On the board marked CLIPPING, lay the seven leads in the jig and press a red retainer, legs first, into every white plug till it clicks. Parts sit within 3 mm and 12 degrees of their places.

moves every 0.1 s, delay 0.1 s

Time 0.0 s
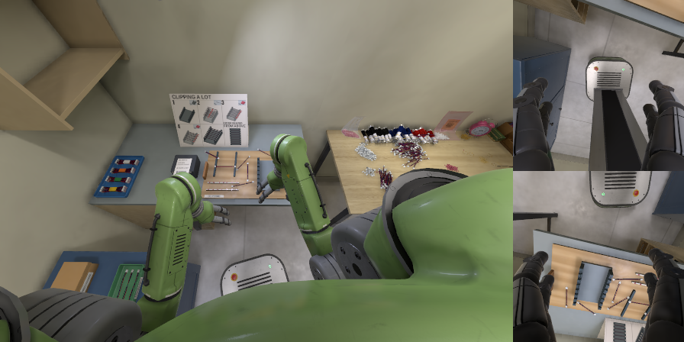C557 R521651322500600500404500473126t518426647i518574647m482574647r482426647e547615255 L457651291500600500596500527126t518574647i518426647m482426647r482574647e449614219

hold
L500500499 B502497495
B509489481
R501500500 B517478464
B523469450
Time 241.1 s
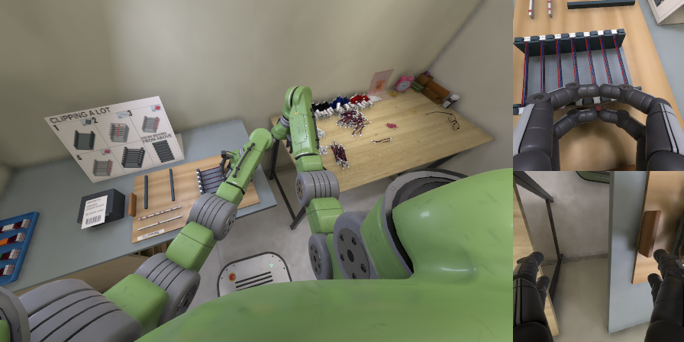C557 R520652373477597491409475467126t519422644i518579644m482578644r482421644e541607303 L464664349435576494484494599000t518507630i518494630m482492630r482509631e473609283

L496499497
hold
hold
L500500498
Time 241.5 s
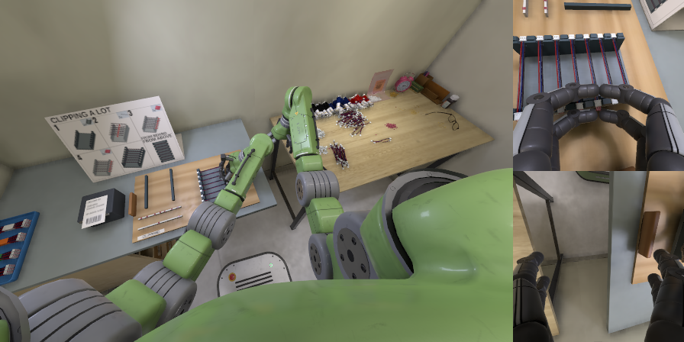C557 R520652374477597491409475467126t519422644i518579644m482578644r482421644e541608304 L463664349433575499485488598000t518507630i518494630m482492630r482509631e472613279

hold
L499499497
Lr500496498
hold
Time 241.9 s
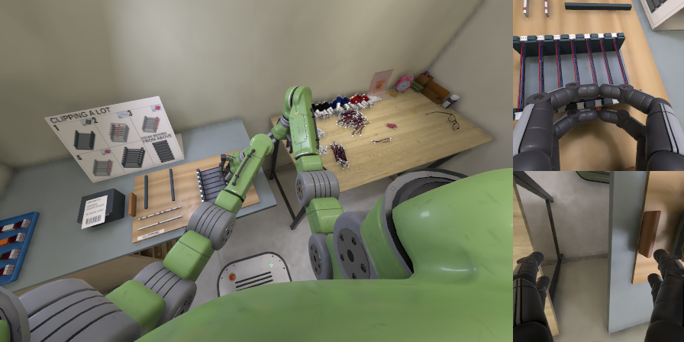C557 R520652373477597491409475467126t519422644i518579644m482578644r482421644e541608303 L463664348433574499485488598000t518507630i518494630m482492630r482509631e472613279

hold
L498500498502497495500
L497500497503494491500
L497499497502495493500
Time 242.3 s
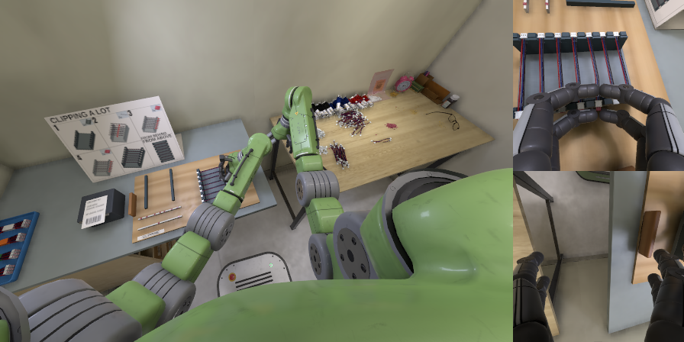C557 R520652373476597491409475467126t519422644i518579644m482578644r482421644e541608303 L462664348437578498482487598000t518507630i518494630m482492630r482509631e471614278

hold
hold
hold
hold
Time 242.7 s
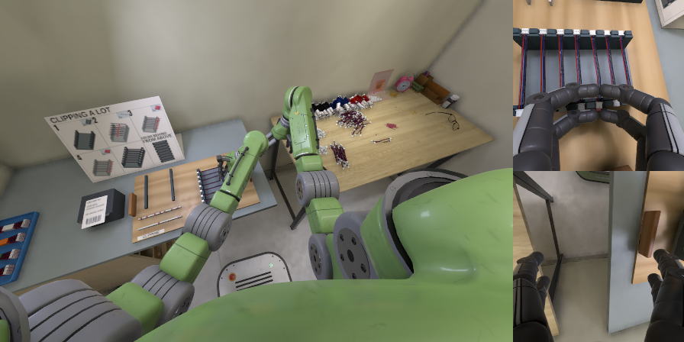C557 R520652373477597491409475467126t519422644i518579644m482578644r482421644e541608303 L462664348440580497478487597000t518507630i518494630m482492630r482509631e470614278

hold
hold
L498500498502496495500
L497500497503492490500
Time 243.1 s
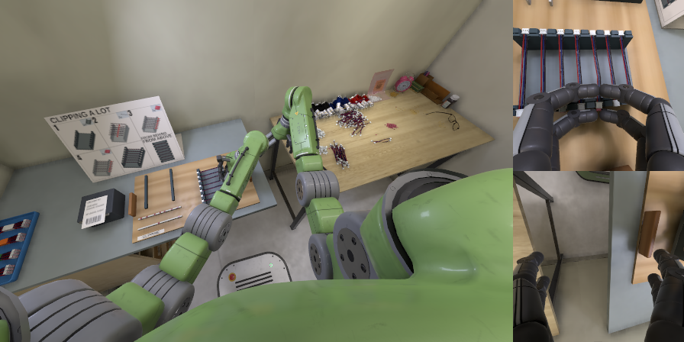C557 R520652373477597491409475467126t519422644i518579644m482578644r482421644e541608303 L462664348441581497478487597000t518507630i518494630m482492630r482509631e470614278

L497499497502494493500t500500499
L498499498
Lm500502499
L499500498500500500500t500499500
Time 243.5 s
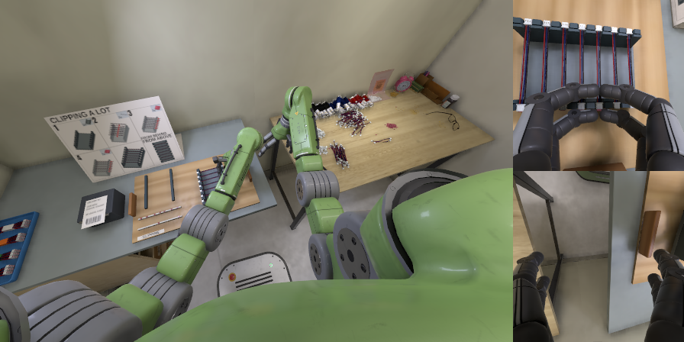C557 R520652373477597491409475467126t519422644i518579644m482578644r482421644e541608303 L462664348448585495470487594000t518508629i518494630m482492630r482510631e467614278

Lt500497499i500504498m500505498r500493496
Lt500496498i500507496m500507496r500490494
Li500505497m500506497r500491495
Lt500499500i500501500m500502499r500496498
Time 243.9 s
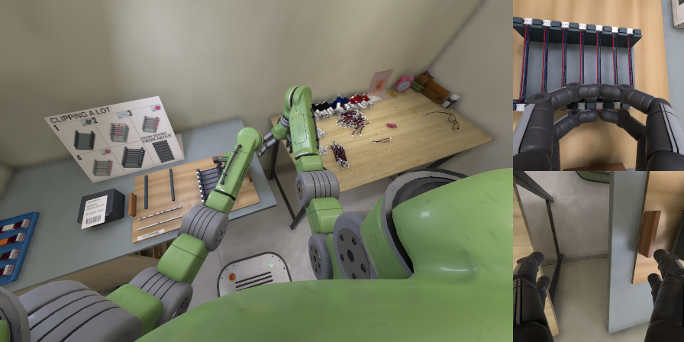C557 R520652373477597491409475467126t519422644i518579644m482578644r482421644e541608303 L462664348448585495470487594000t518507629i518495629m482492630r482510631e467614278

Lt500501500
Lt500502500i500498500m500500499r500498498
Lt500504501i500495501m500497501r500501499
Lt500504501i500494501m500495501r500502499
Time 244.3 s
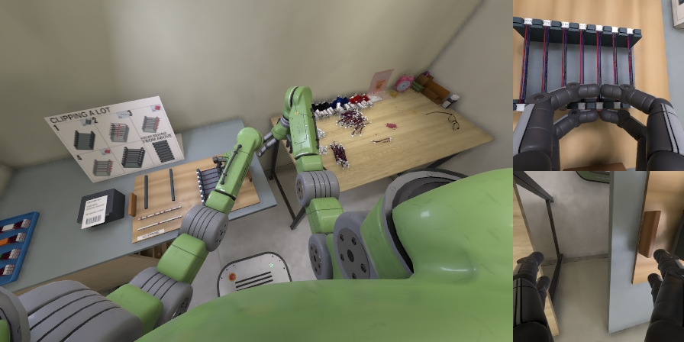C557 R520652373477597491409475467126t519422644i518579644m482578644r482421644e541608303 L462664348448585495470487594000t518509630i518493630m482492630r482510631e467614278

R497499498 L500497499r500503500
R490499495501500499500 L502490500
R481500492501499497500 L499484497
R469501488502499496500 L486486486
